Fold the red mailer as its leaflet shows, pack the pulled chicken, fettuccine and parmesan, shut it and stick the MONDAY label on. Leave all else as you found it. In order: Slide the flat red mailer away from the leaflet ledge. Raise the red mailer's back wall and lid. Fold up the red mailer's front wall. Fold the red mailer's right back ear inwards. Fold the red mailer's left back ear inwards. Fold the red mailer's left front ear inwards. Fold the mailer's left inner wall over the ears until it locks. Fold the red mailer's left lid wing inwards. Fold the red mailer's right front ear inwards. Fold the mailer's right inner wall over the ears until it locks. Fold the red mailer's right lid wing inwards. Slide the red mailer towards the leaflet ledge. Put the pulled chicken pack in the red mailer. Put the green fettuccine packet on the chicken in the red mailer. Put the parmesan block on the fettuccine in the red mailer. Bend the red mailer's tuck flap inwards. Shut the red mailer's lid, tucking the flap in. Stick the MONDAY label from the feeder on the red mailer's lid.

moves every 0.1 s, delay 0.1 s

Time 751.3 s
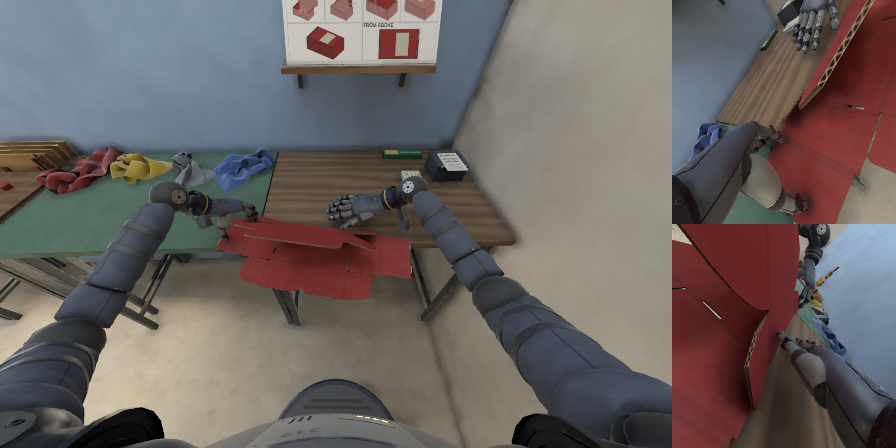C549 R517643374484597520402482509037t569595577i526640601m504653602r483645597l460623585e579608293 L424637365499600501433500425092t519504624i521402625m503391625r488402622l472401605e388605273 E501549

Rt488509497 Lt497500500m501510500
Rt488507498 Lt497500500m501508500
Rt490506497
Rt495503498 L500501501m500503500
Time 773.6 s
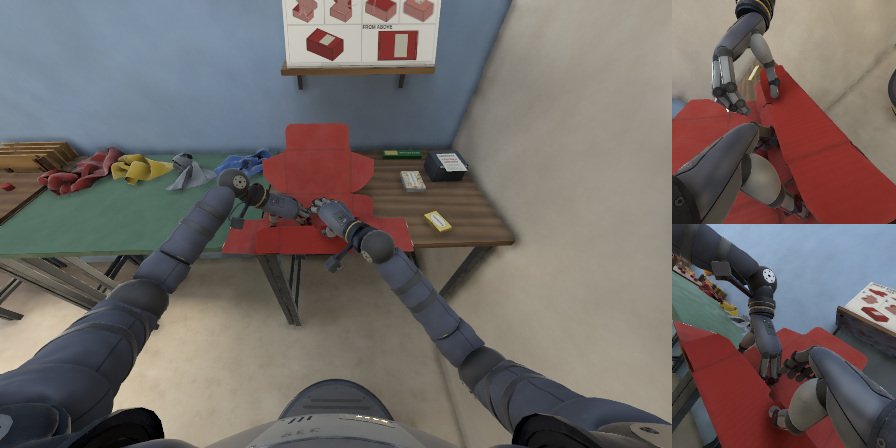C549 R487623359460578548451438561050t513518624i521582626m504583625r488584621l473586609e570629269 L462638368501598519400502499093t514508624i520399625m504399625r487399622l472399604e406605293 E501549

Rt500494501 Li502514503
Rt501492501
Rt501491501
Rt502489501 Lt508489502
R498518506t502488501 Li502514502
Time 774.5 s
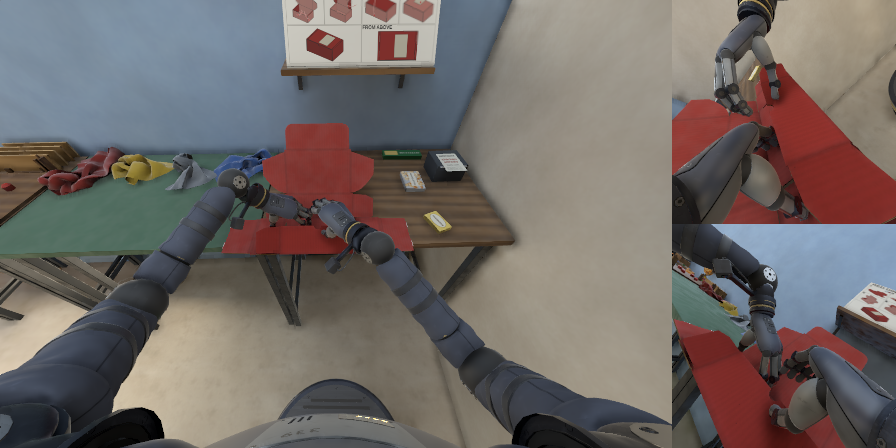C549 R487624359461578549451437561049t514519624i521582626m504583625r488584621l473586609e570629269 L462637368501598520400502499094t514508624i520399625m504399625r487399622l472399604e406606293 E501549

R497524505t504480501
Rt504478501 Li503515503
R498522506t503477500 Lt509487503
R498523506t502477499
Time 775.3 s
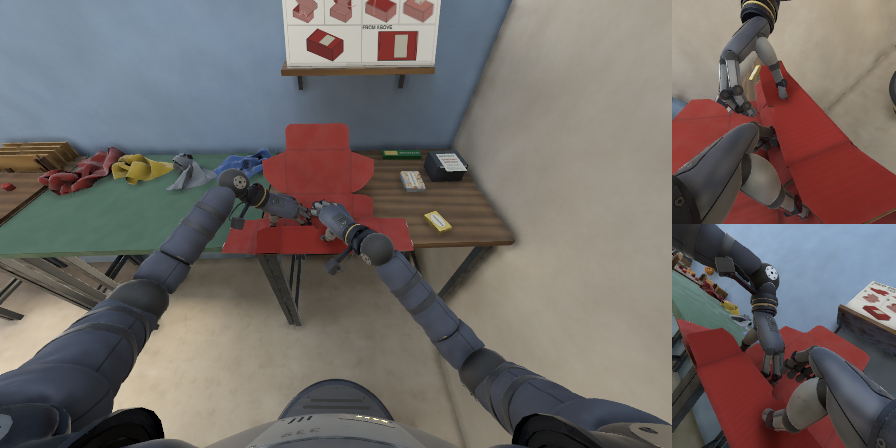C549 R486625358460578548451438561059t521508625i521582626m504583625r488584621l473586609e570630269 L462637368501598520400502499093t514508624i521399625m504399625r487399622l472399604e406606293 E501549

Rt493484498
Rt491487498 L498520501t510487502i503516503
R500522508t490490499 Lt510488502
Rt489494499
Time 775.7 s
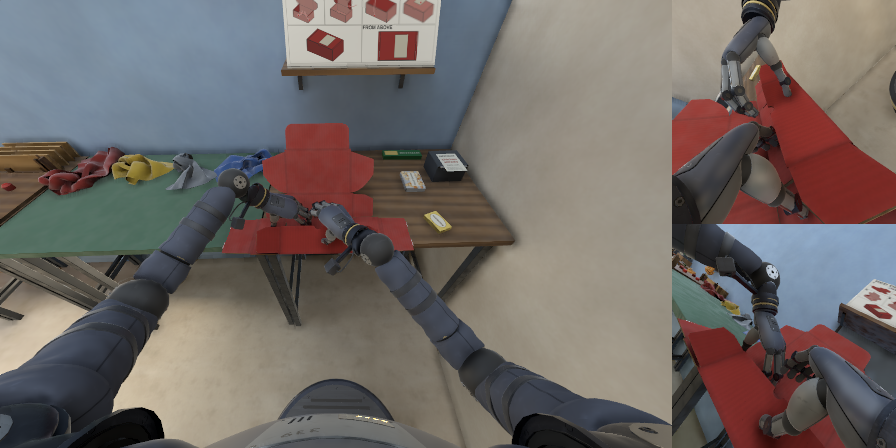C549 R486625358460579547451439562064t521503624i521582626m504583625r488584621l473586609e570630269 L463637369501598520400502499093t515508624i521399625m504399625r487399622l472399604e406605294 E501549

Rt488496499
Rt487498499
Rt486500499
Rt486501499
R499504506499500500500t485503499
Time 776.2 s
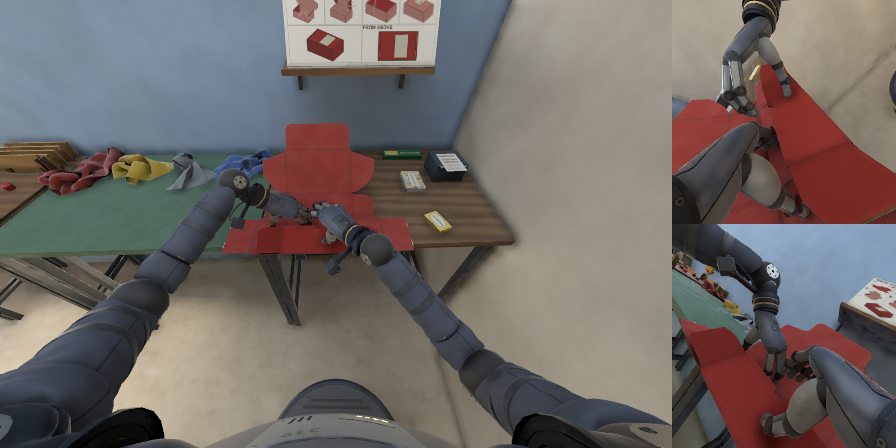C549 R486626358460579546451439563063t520505623i521582626m504583625r488584621l473586609e570630268 L463637369501598520400502499093t515508624i521399626m504399625r487399622l472399604e406605294 E501549

R499503508501500499500t485504499
R500503511504500499500t487504499
R501497504504500499500t491506499
R501484496t492507500
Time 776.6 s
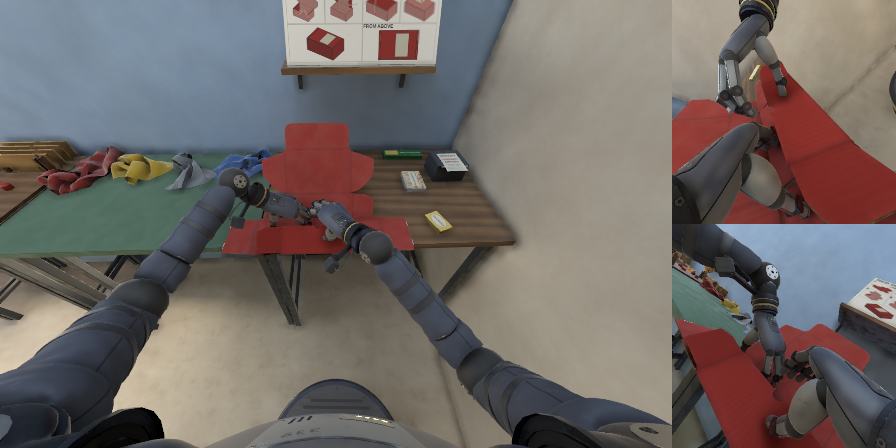C549 R486623358462579548451439562060t509508623i521582626m504583625r488584621l473586609e569630268 L463637368501598519400502499093t516508624i522400626m504399625r487399622l472399604e406605293 E501549

R500482483t496506500 Lt507486502i501515502
R500488470t501504501
R506492467498502498500t504503501 Lt506486503
R514492473495505496500t505501501 Lt506485503
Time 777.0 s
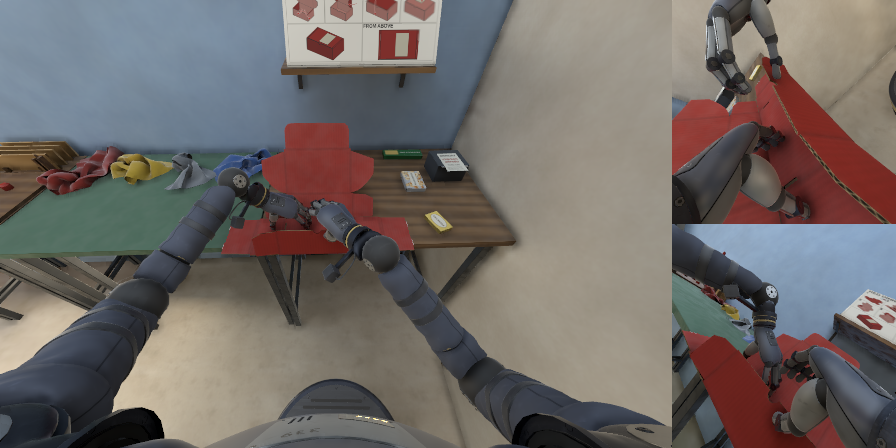C549 R489615345464580548451440564054t508514624i521582626m504583625r488584621l473586609e569632262 L463637368501598519400502499094t516508624i521400625m504399625r487399622l472399604e406605293 E501549

R526488486492508494500t507498501 Lt506485503
R537486499489510493500t506497500
R545490510488511493500 Lt506485503
R549498516488511494500 Lt505485503
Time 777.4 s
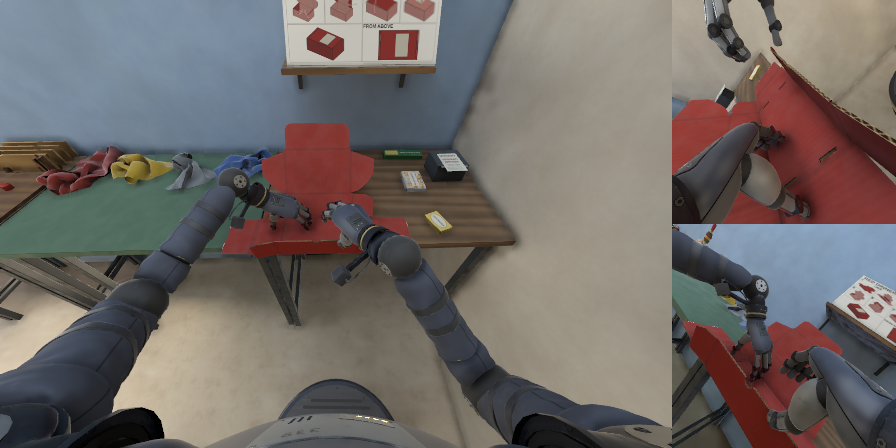C549 R503611343477588541456453576056t514511624i521582626m504583625r488584621l473586609e571631264 L463637368501598519400502499093t516508624i521400625m504399625r487399622l472399604e407605293 E501549

R550503518489511495500
R551504519490511496500
R549504520490512496500 Li501515503
R547506520489512496500 Lt504485503
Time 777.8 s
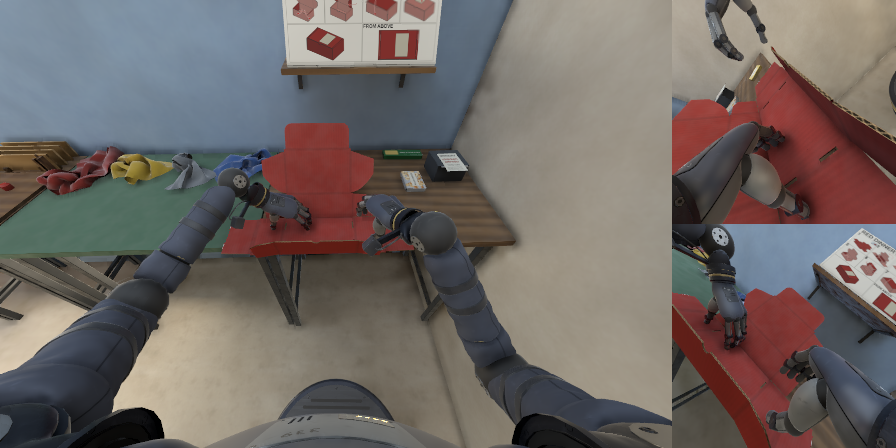C549 R525612349488595530467467589057t515511624i521582626m504583625r488584621l473586609e579627269 L463637368501598519400502499093t516508624i521400625m504399625r487399622l472399604e406605292 E501549

R540511523488512498500
R533516527486513501500
R524522531485514503500
R518525532484515505500 Li501515502
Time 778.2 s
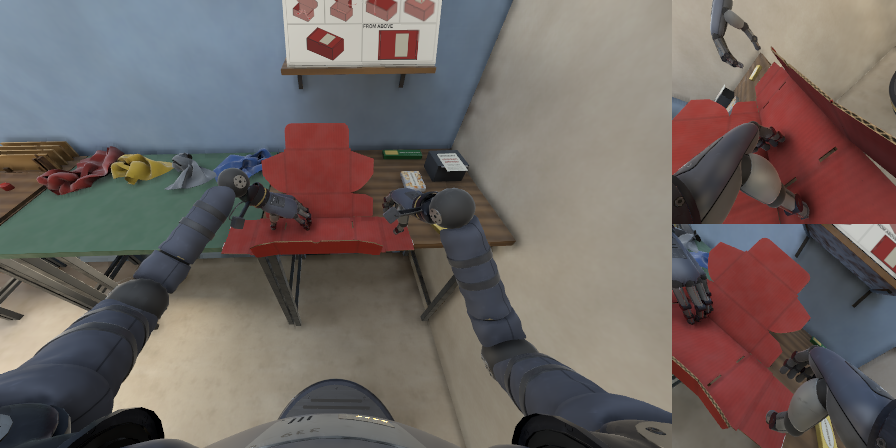C549 R540618358491599513485486598057t515511624i521582626m504583625r488584621l473586609e580623275 L463637368501598519400502498093t516508624i521400626m504399625r487399622l472399604e406605292 E501549

R512523527487512504500 Lt504486502
R508516520491508503500
R504509512496505501500
hold
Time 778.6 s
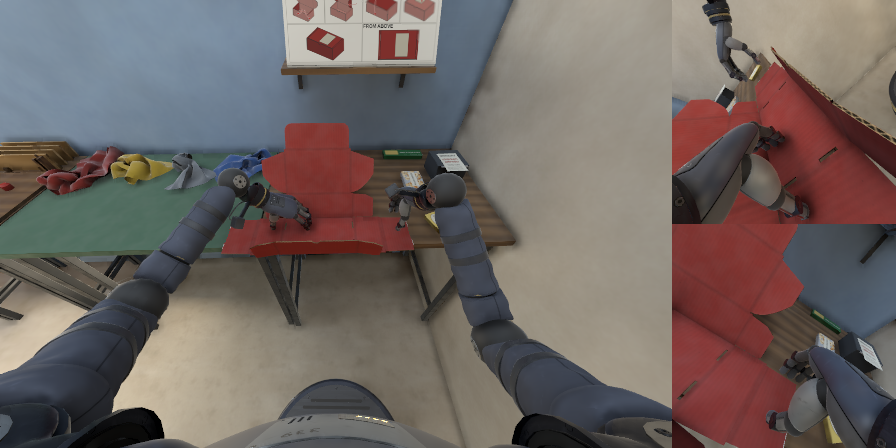C549 R544624365487599500499499600057t515511624i521582626m504583625r488584621l473586609e577621280 L463637368501598519400502498094t515508624i521400625m504399625r487399622l472399604e406605292 E501549

hold
R499502503 Lt504485503
hold
R499503506499500501500 Lt503484503
R497506514
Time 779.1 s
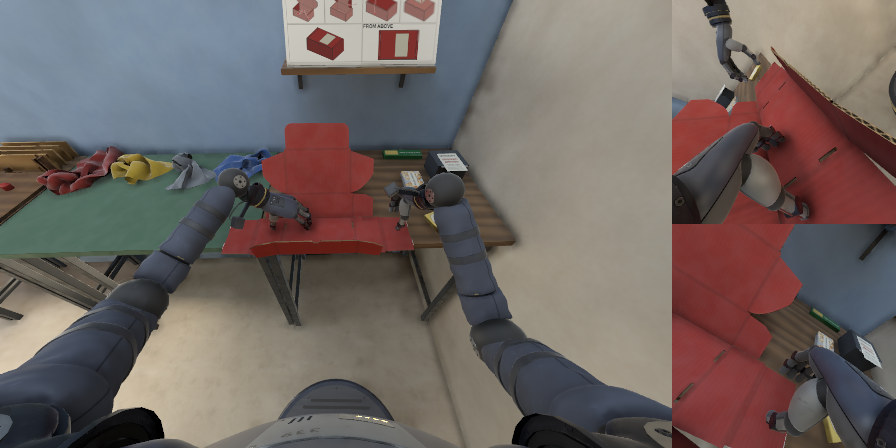C549 R544624365487599501499499600057t515511624i521582626m504583625r488584621l473586609e577621280 L463637368501598519400502498093t515508624i521400625m504399625r487399622l472399604e406605292 E501549

R494509527498500502500 Li502514502
R490514541497500503500
R486516550497500503500e486481529
R482518550497499503500e494474531
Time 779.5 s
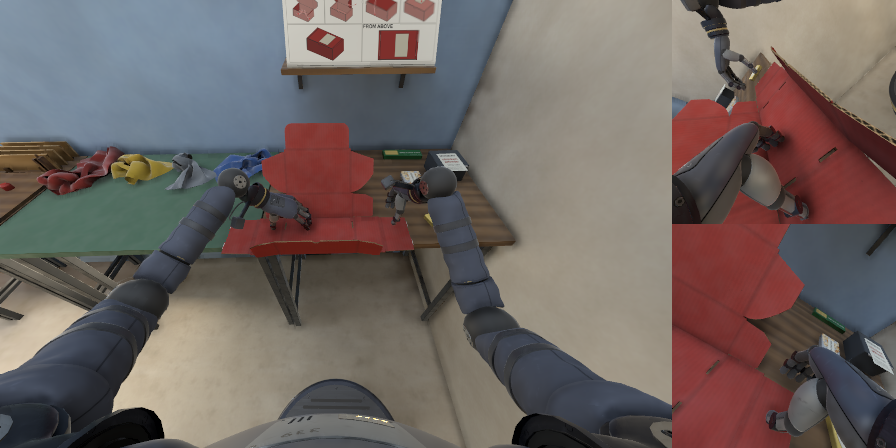C549 R541628377483599497499502600057t515511624i521582626m504583625r488584621l473586609e572616289 L463637368501598519400502498093t515508624i521399625m504399625r487399622l472399604e406605292 E501549

R477515538498500503500e497475526 Li502515503
R471511517e498487513 Lt503484503
R469507496e500499501
R481505483e506508491
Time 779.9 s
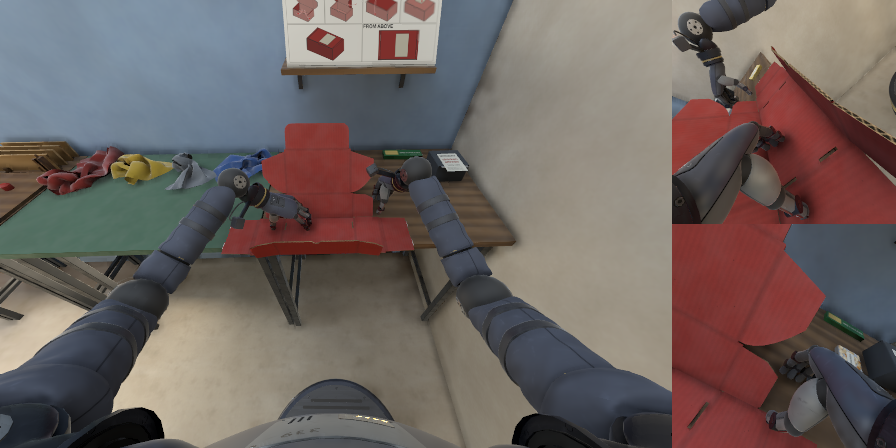C549 R530633388480598495499505600057t515511624i521582626m504583625r488584621l473586609e571609296 L463637368501598519400502498093t515508624i521399625m504399625r487399622l472399604e406605292 E501549

R494504477 Lt503484503
R500504475
R500503476
R498503476499499499500
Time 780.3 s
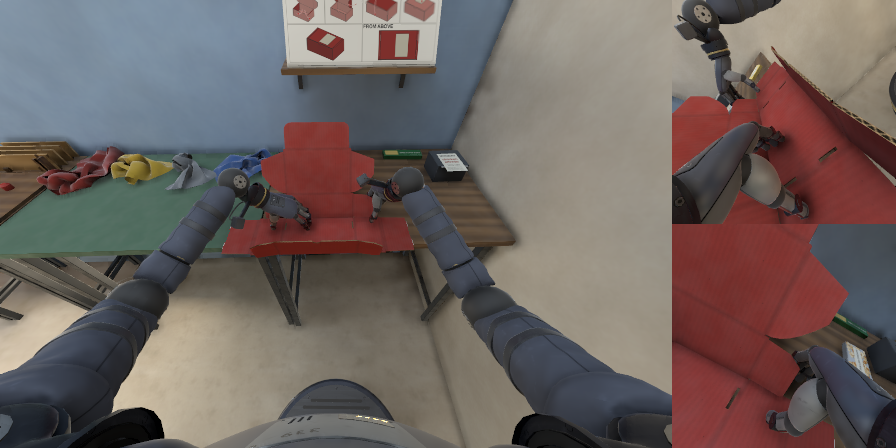C549 R528633377480598496499504600057t515511624i522583626m504583625r488584621l473586609e575615289 L463637368501598519400502498093t515508624i521399626m504399625r487399622l472399604e406605292 E501549

R496502476499499497500i499500499
R491503477500500496500
R486503480502500496500
R480503484504500495500i500497500 Lt503485502i501515502
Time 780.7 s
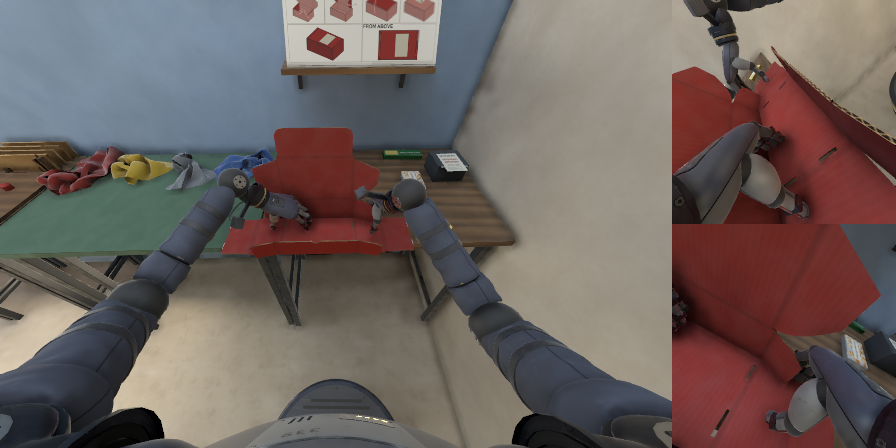C549 R526633367484599497499503600058t515511624i520585625m504583625r488584621l473586609e576619284 L463637368501598519400502498093t515508624i521399626m504399625r487399622l472399604e406605292 E501549

R476503488505499493500
R473503493504499491500i501497501 Lt502485502
R472502499503500491500i501497501e483497510
R471500506502500493500e486491517
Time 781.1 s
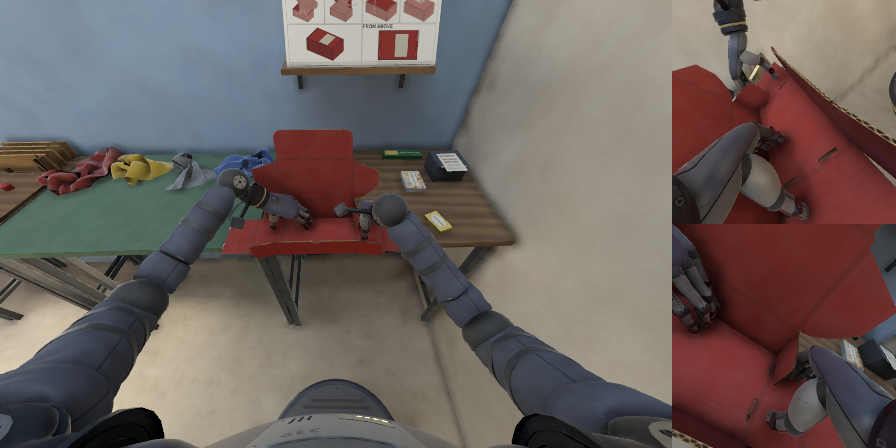C549 R516633361494600504499496600057t515511624i521583625m504583625r488584621l473586609e571620285 L463637368501598519400502498093t515508624i521400625m504399625r487399622l472399604e406605292 E501549

R474500511501500495500e488487520 Lt503484503
R478502515i501500500
R483504517i501501500 Li502515503
R487506518i500502500 Lt503483503
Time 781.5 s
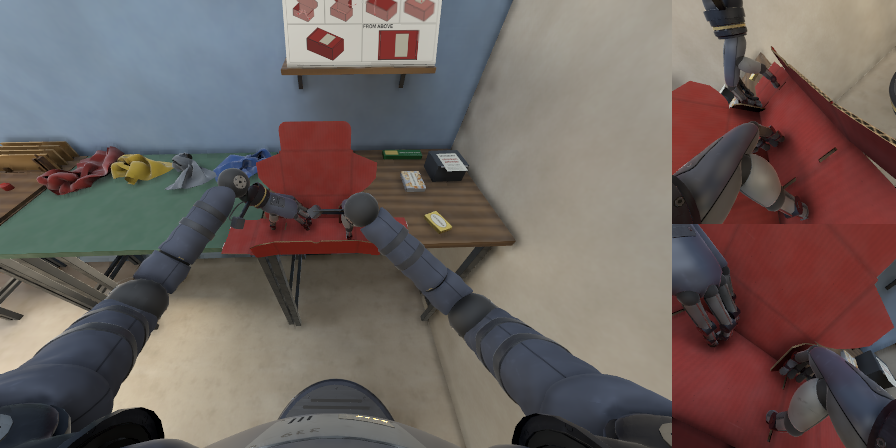C549 R506633365500600506499494600056t515511624i521580626m504583625r488584621l473586609e565615291 L463637368501598519400502498093t515508624i521400625m504399625r487399622l472399604e406605292 E501549

R491506517
R494506513
R497503507i500502499
R503499496i500503499
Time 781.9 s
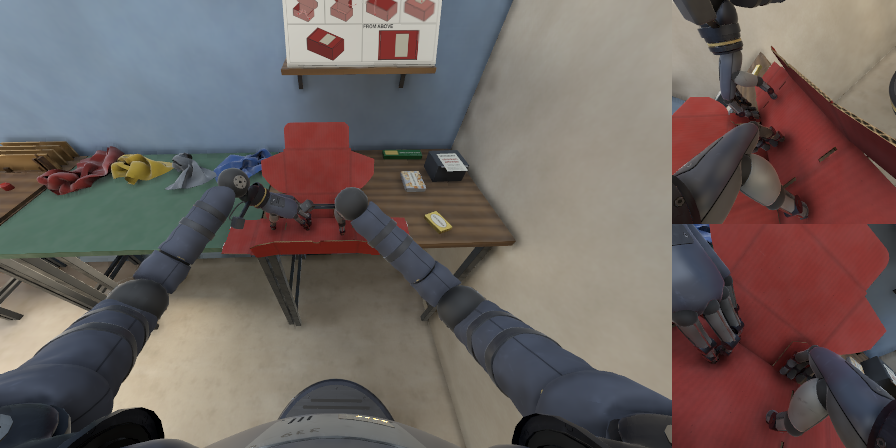C549 R503634370500600506499494600056t515511624i521581626m504582625r488584621l473586609e561614293 L463637368501598519400502498093t515508624i521399626m504399625r487399622l472399604e406605292 E501549

R511493488500498500500
R518486486500493500500
R522479488499488500500
R520474492498482499500
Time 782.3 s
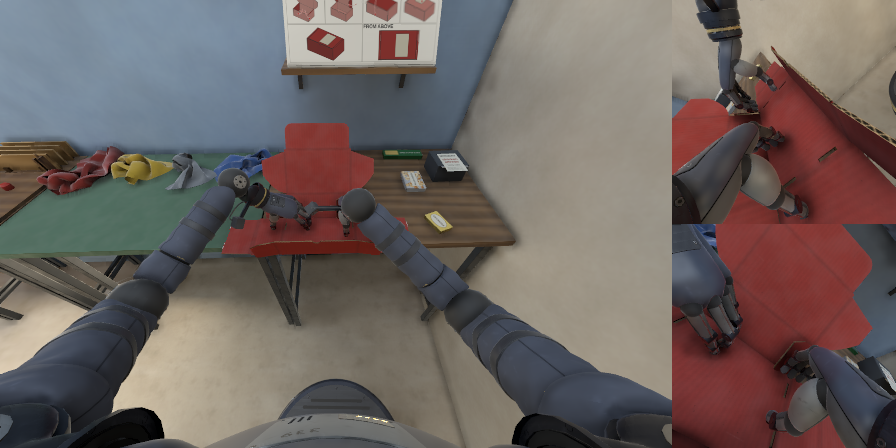C549 R509629364500600507492493599057t515511624i521584625m504583625r488584621l473586609e570615291 L463637368501598519400501498093t515507624i521399626m504399625r487399622l472399604e406605292 E501549

R516472497497477499500i500499500 Lt503484503
R511473501496472498500 Li502515502
R507477505495469498500
R503484509496468499500
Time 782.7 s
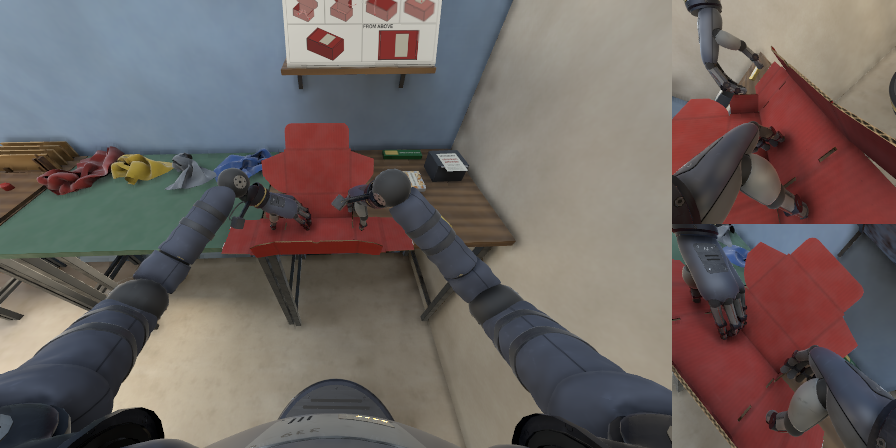C549 R515617361501600503457498590057t515511624i521583625m504583625r488584621l473586609e579607295 L463637368501598519400502498093t515507624i521399625m504399625r487399622l472399604e406605292 E501549

R499493512497468501500
R497498513497468501500
R497500514498468501500
R496501514498468501500 Lt503484503
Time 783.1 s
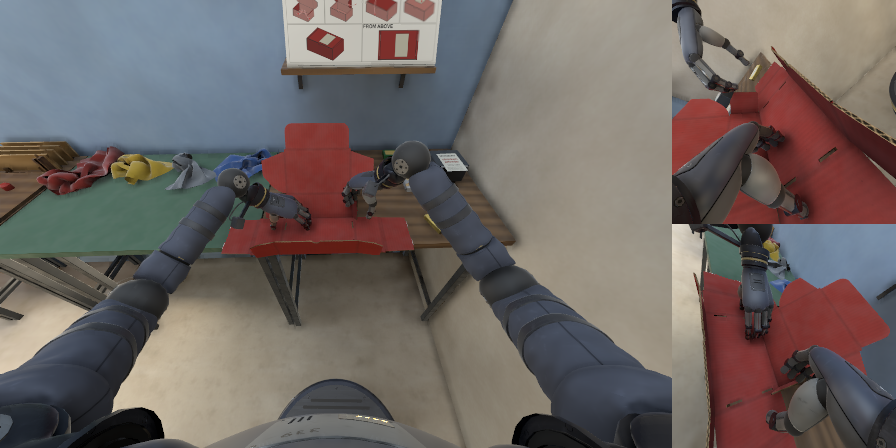C549 R515613365500600498421501561057t515511624i521583625m504583625r488584621l473586609e580600301 L463637368501598519400502498093t515508624i521399625m504399625r487399622l472399604e406605292 E501549

R496502514498468501500
R496501514498468501500 Lt503485503
R497501513499471501500 Li502515503
R497502510499479500500
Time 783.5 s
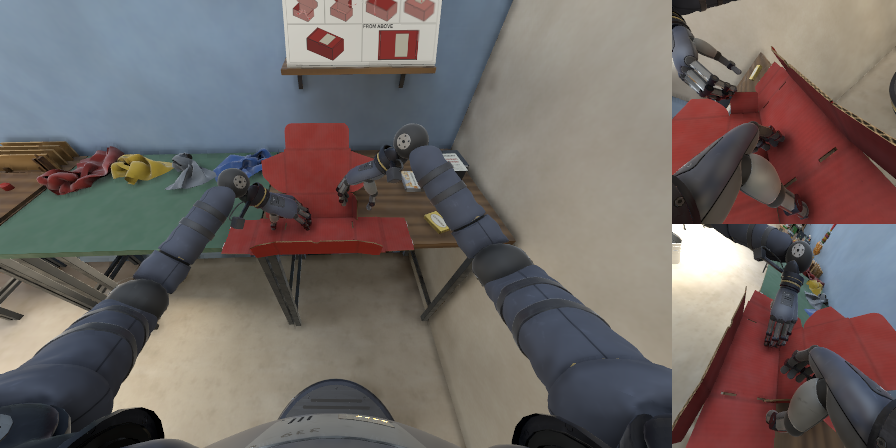C549 R514613369500600496402500519057t515511624i521583625m504583625r488584621l473586609e573592308 L463637368501598519400502498093t515508624i521399625m504399625r487399622l472399604e406605292 E501549

R498502507499487500500
R499502505499494500500
R500502504500498500500 Lt502486502
hold
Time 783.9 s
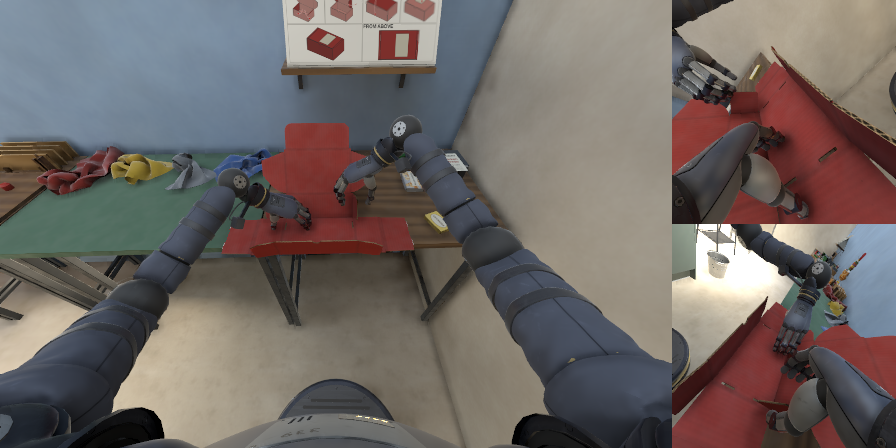C549 R513613371500600495400500502057t515511624i521583625m504583625r488584621l473586609e570588310 L463637368501598519400502498092t515507625i521399626m504399625r487399622l472399604e406605292 E501549

Lt502487502
hold
hold
R499503504 Li502515502
hold
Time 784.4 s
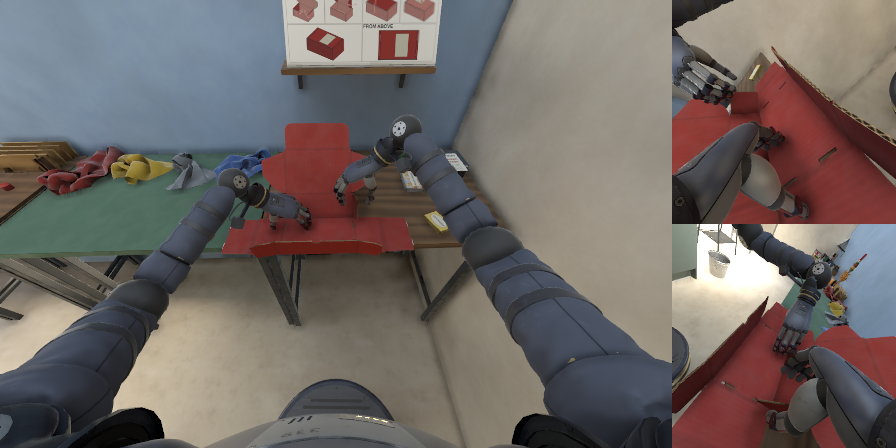C549 R513613371500600496400500502057t515511624i521583625m504583625r488584621l473586609e570589310 L463637368501598519400502498093t515508624i521400626m504399625r487399622l472399604e406605292 E501549

hold
Lt503486503
Lt503485503
R499503503t500503500i500497500m500498500r500497500l500496500
R499508504t500511500i500488500m500489500r500489500l500488500
R499515504499500500500t500512500i500488500m500488500r500488500l500487500
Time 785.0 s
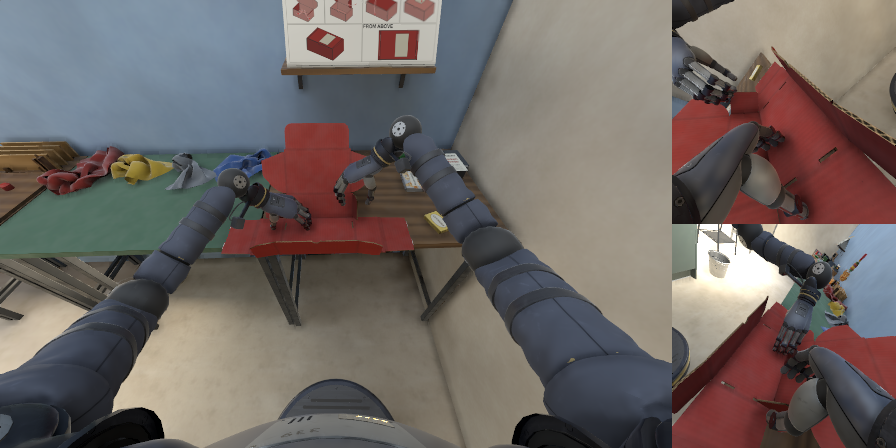C549 R513614371500600496400500502049t515515624i521579625m504579625r488579622l473580609e570589310 L463637368501598519400502498093t515508624i521400625m504399625r487399622l472399604e406605292 E501549

R498522504t500511500i500489500m500488500r500488500l500487500
R498525504t500509500i500491500m500495500r500495500l500495500
R499525503499500499500t500502500i500497500m500495500r500495500l500496500 Li502514503
R500523504t500502500i500497500r500496500
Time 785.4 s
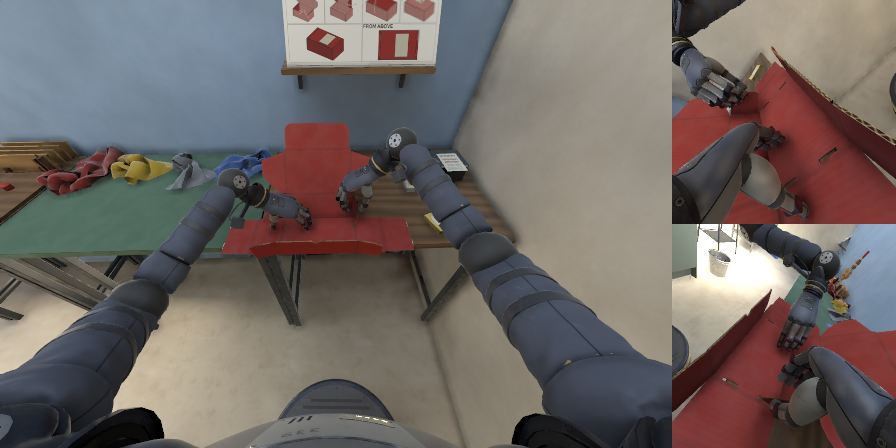C549 R513622371500600495400501502026t515526624i521566625m504568625r488568622l473569609e569592309 L463637368501598519400502498093t515508624i521400625m504399625r487399622l472399604e406605292 E501549

R500518503i500501500m500499500r500497500
R499514503t501510498i500496499m500499499
R499508503t500501500i500501500m499500500
Rt501507498i500497499m500497499 Lt502486502i502514502
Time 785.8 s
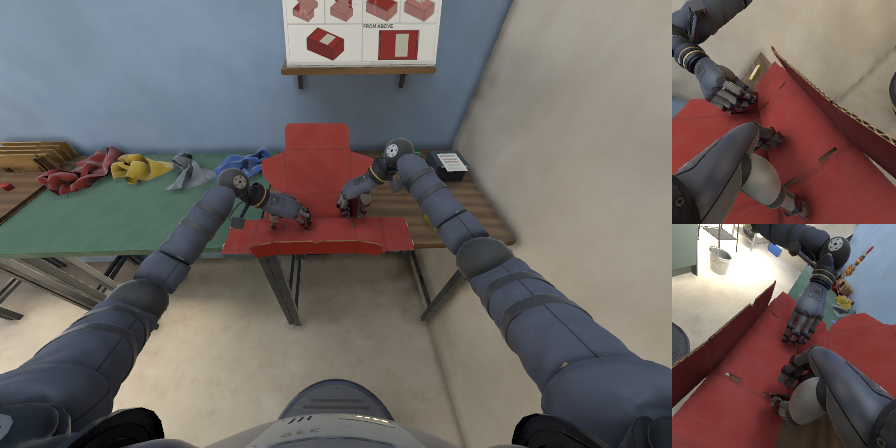C549 R513628371501600495400501502019t515531623i521564624m504566625r488565622l473568609e569594308 L463637368501598519400502498093t515508624i521400626m504399625r487399622l472399604e406605292 E501549

Rt501513496i500493499m500495499
Rt502516495i500491498m501495499
Rt501510497i500495499m500497499
Rt499487504i500506502m500504501
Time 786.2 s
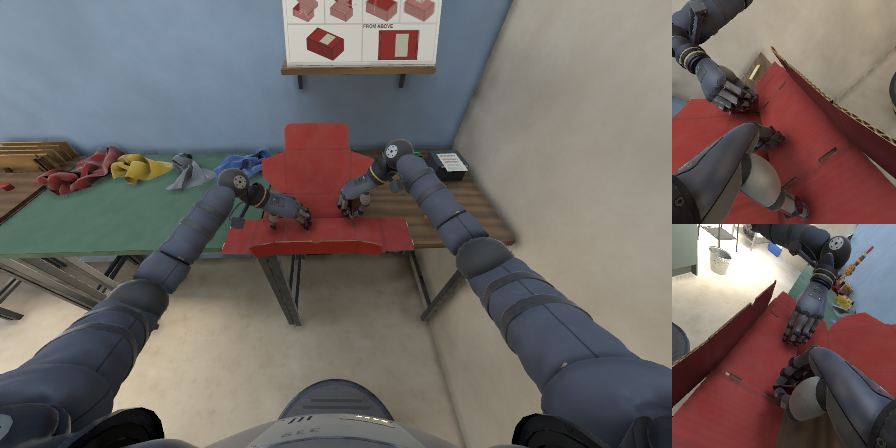C549 R513628371501600495400501502002t517543620i521558623m504560624r488565622l473568609e569594308 L463637368501598519400502498093t515508624i521400625m504399625r487399622l472399604e406605292 E501549

Rt498485505m500501502r500498500l500498500
Rt499488504m500498502r500495500l500495500
Rt500497501r500495500 Lt503485503
Rm500494500r500495500l500495500
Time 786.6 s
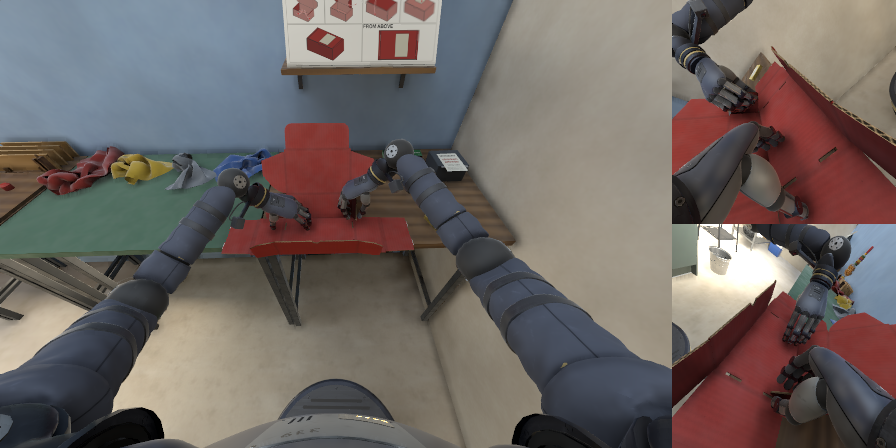C549 R513627371501600495400501502018t515529625i521564625m504560626r488561622l472563609e569594308 L463637368501598519400502498093t515508624i521400625m504399625r487399622l472399604e406605292 E501549

Rm500494499r500495500l500495500
Rm500494499r500495500l500495500
Rm500495500r500495500l500495500 Lt503485503
Rt500504499i500499500m500501500r500498500l500498500
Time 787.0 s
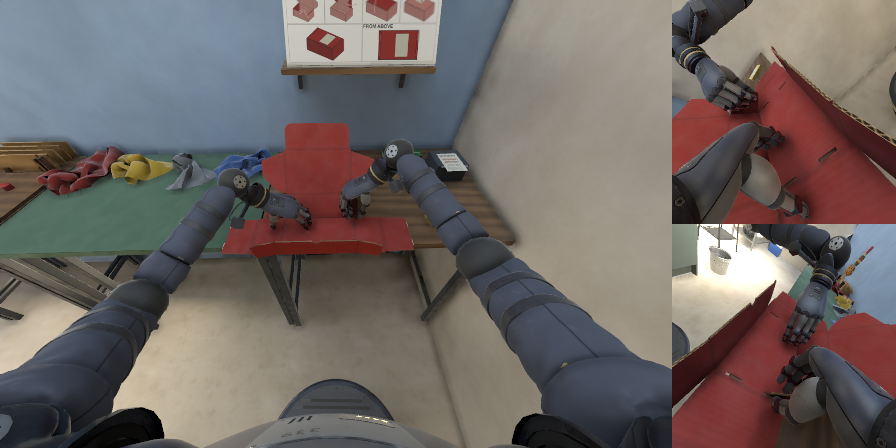C549 R513627371501600495400501502014t515529625i521564625m504553625r488555622l472557609e569594308 L463637368501598519400502498093t515508624i521400625m504399625r487399622l472399604e406605292 E501549

Rt500508498i500496499m500500499r500499500l500499500
Rt500506500i500495500m500498500r500497500l500497500
hold
Rt500503501i500497501
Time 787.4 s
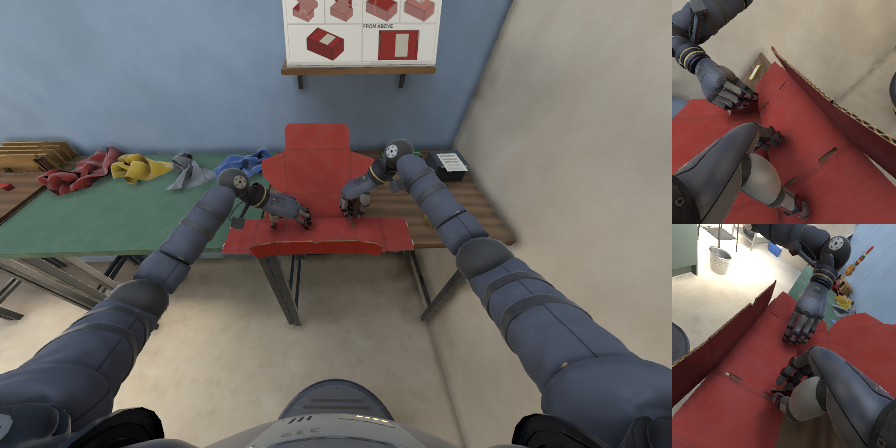C549 R513627371501600495400501502006t515535624i521560625m504552625r488553622l472554609e569594308 L463637368501598519400502498093t515508624i521400625m504399625r487399622l472399604e406605292 E501549

Rt500499500i500495500m500501500r500499500
Ri500494500 Li502514502
Ri500494500 Lt502486502
Rt500503500i500497500m500499500r500498499l500498500
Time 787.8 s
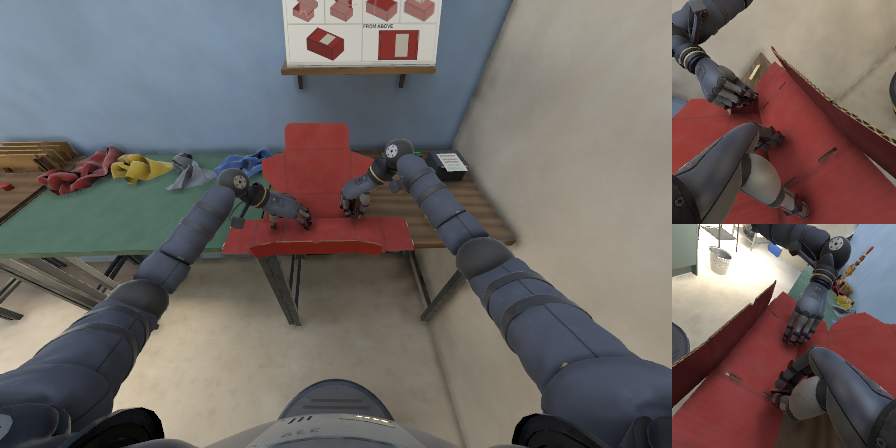C549 R513627371501600495400501502005t515534625i521554626m504553625r487552622l472553609e569594308 L463637368501598519400502498093t515508624i521399625m504399625r487399622l472399604e406605292 E501549

Rt500507498i500499498m500498499l500497500
Rt501511497i500498498m500497499r500498499
Rt501513496i500497498m500497498l501499500
Rr501497499l501498499
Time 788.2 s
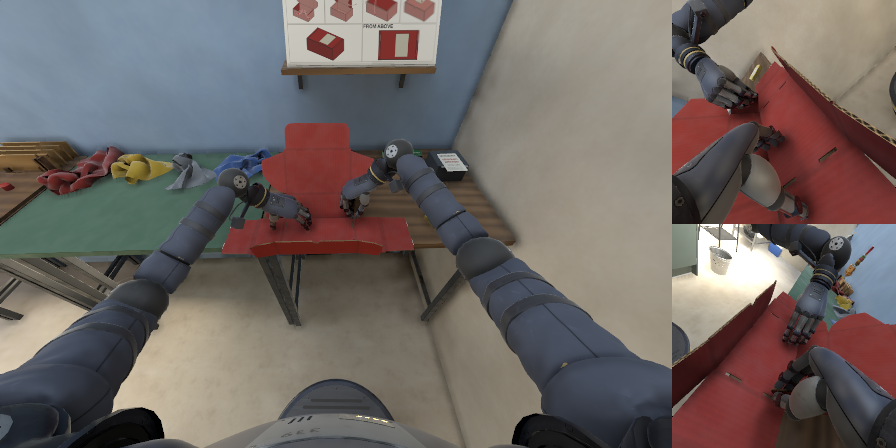C549 R513627371501600495400501502000t515537624i521552624m504552625r487552622l472552610e569594308 L463637368501598519400502498093t515508624i521399625m504399625r487399622l472399604e406605292 E501549

Rt501510497m500496498
Lt503485503
hold
Li501514503
hold
R499504502
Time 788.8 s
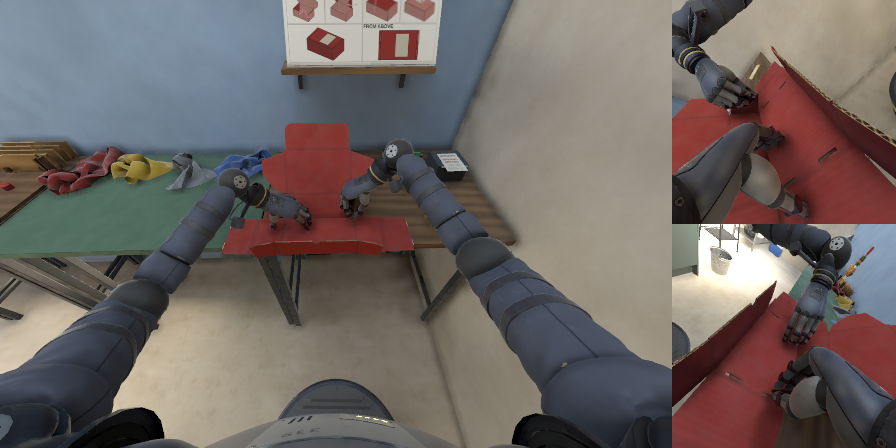C549 R513627371501600495400501501000t515537624i521552624m504552625r488552622l472552609e569594308 L463637368501598519400502498093t515507624i521399625m504399625r487399622l472399604e406605292 E501549

R498506500500501500500 Li502514503
R496509497501501500500
R495512495502501500500
R494515495502501500500 Lt503486502i502514502
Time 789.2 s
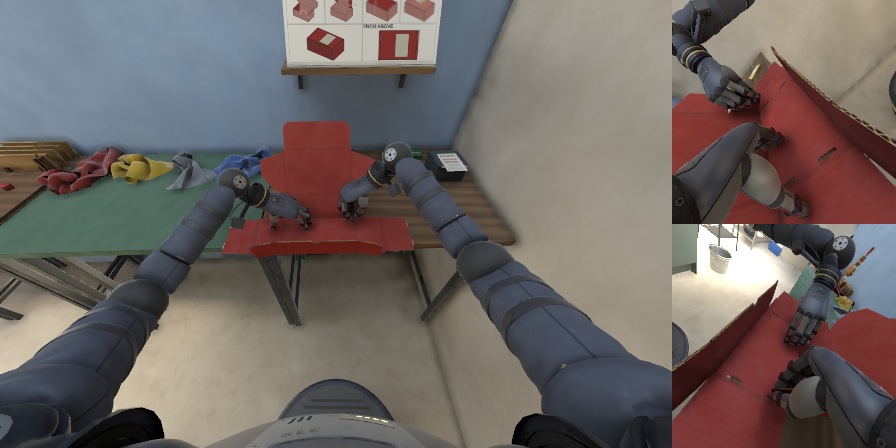C549 R511630369501600497400501502000t515538624i521552624m504551625r488551622l472550609e570597306 L463637368501598519400502498092t515507624i521400626m504399625r487399622l472399604e406605292 E501549

R493515496502500500500i499495498
R493515498501500500500
R494514499501500500500
R496513501t500509497m501499500l500501500
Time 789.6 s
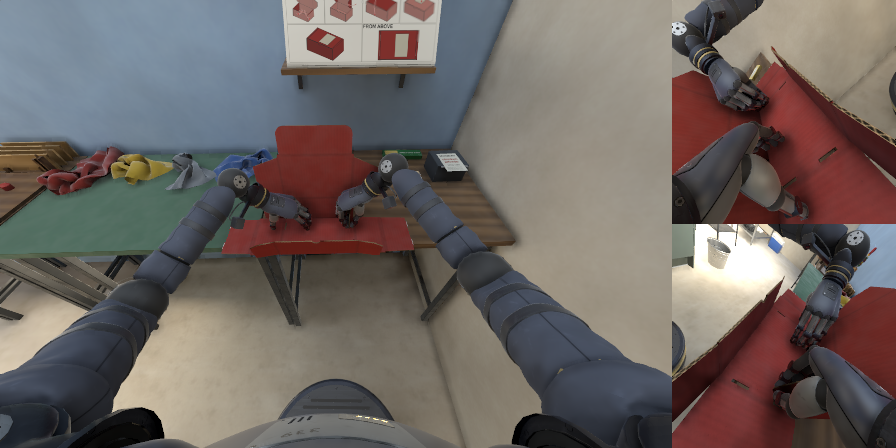C549 R509635367501600500400501502000t516538624i520553625m504550624r488549621l473550608e570601303 L463637368501598519400502498093t515508624i521400625m504399625r487399622l472399604e406605292 E501549

R498513502
R498515503499500500500
R499516504i500494498m500499500l496502501
R500515504 Lt504485503
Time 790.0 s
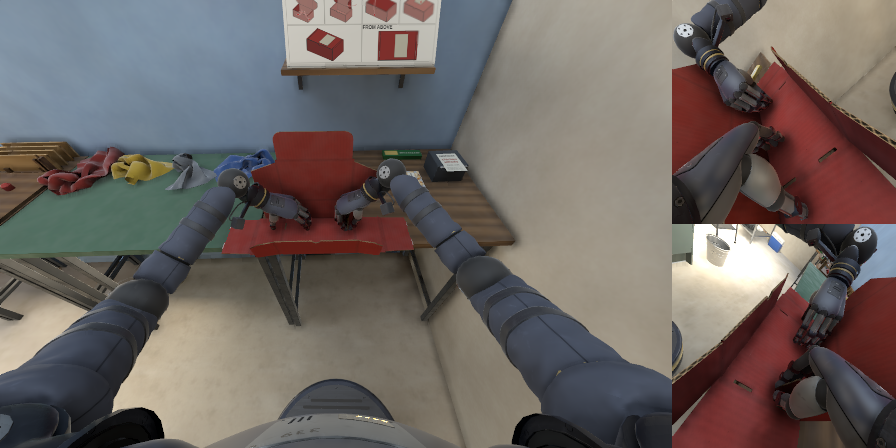C549 R508637367500600502400500502000t516538624i520553625m505550625r488549621l476550608e570602303 L463637368501598519400502498093t514508624i520400625m504399625r487399622l472399604e406605293 E501549

R500514504t500510496i500496498m500499499l497501501
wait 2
Li503513502
Lt505485503
L497519501
L495509499497499501500
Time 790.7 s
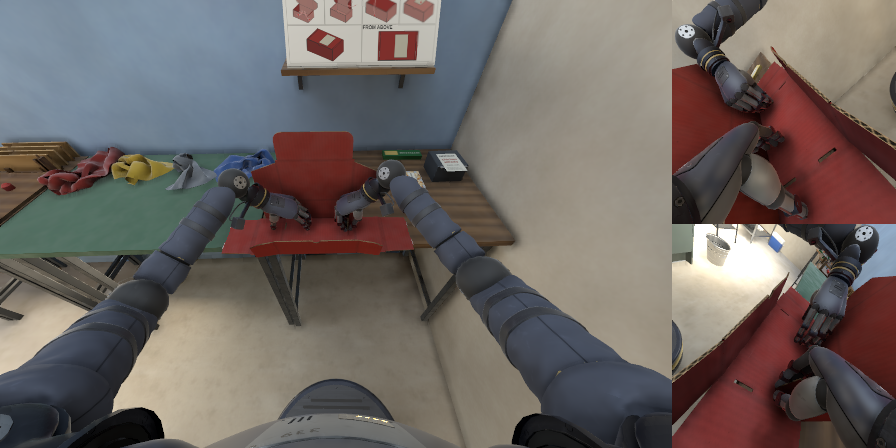C549 R508637367500600502400500502000t516538623i520554624m505550624r488549621l475551609e570602303 L463637368501598519400502498093t514507624i520399625m504399625r487399622l472399604e406606293 E501549

L492496497496497501500i504514503
R500514504 L484489492493490501500i503512502
L475486487491482500500t502501500i500501500
L470487483490478499500t498511498i498490498
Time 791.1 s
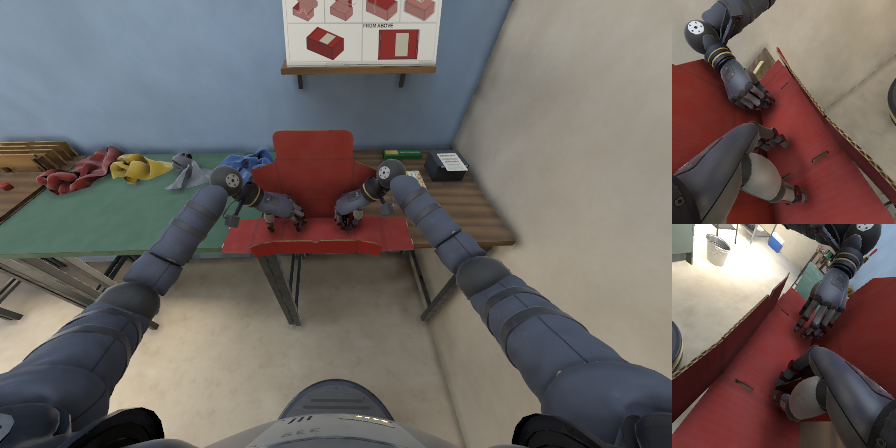C549 R508637367500600502400500502000t516538623i520553624m505550624r488549621l475551609e570602302 L456633362498599511401500483073t519494627i524412628m504399625r487399622l472399604e401605289 E501549

L470489484490478498500t497512497i497488498
L472492491491477498500t497509498
L475495497494476498500
L476498501496476497500i500499500
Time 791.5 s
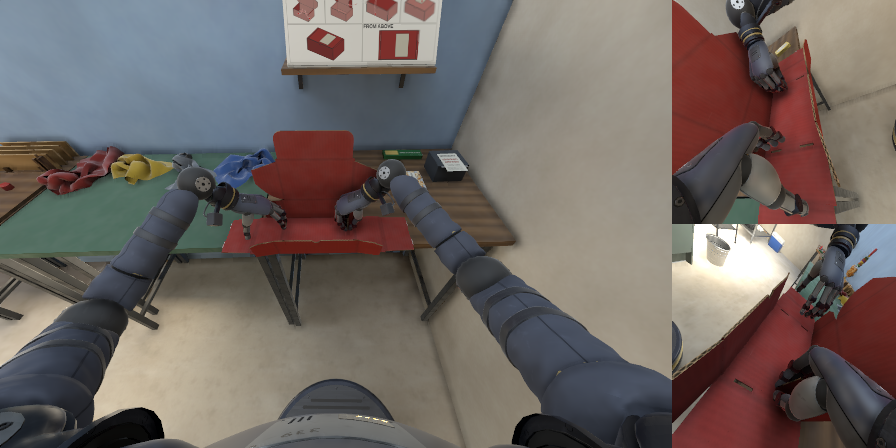C549 R508637367500600502400500502000t516538623i520553624m505550624r488549621l475551609e570602302 L445628357500600499413499451092t516507625i521400626m504399625r487399622l472399604e392604280 E501549

L477499502497476497500
L478500504497476497500
L479500506497475497500
L481501508497475497500
